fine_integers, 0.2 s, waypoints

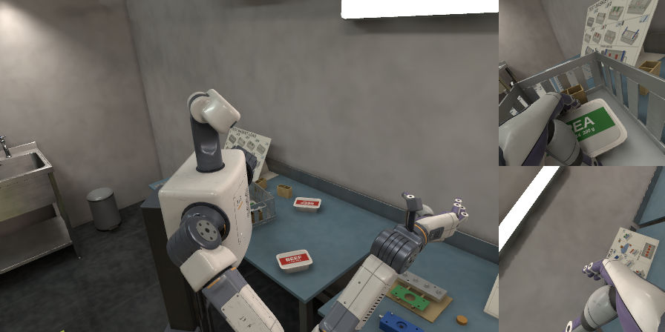R 614 -32 550, 3 100 6, 99 -3 -13, 96, tips 15 -12 123, 21 106 124, 4 106 125, -13 107 122, -28 104 102. L -150 828 42, 16 35 -92, 62 -76 -18, 90, tips 16 9 123, 21 -99 125, 4 -91 126, -12 -94 121, -28 -106 101. Base. Camera 376 -849 1013, -22 89 -41, 97 21 -9
61351,-3171,54963,-12472,-10537,-11616,9600,1494,-1202,12307,2111,10563,12425,394,10632,12533,-1255,10667,12163,-2813,10436,10223,-14975,82849,4185,-26812,-9046,-3911,8969,1586,932,12328,2111,-9928,12483,379,-9145,12571,-1208,-9376,12119,-2780,-10600,10062,0,0,0

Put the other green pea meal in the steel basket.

61355,-3225,54956,-12472,-10540,-11617,9600,1492,-1200,12307,2112,10562,12425,393,10631,12533,-1256,10666,12164,-2814,10435,10224,-15039,82754,3592,-26798,-9064,-3895,7755,1585,805,12375,2107,-9780,12533,379,-9145,12572,-1208,-9374,12119,-2780,-10602,10059,-2,-1,2
